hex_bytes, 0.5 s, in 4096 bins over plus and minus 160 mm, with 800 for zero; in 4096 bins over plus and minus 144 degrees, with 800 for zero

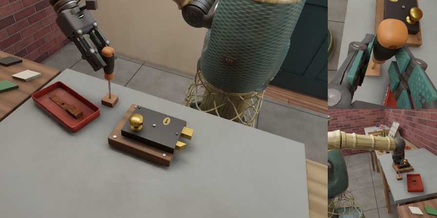R -142 380 568, 58 73 -36, -53 0 -85, 32. Camera 540, 6 70 71, 100 -8 0

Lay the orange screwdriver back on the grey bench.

88D7FD6F87FE828801FFF
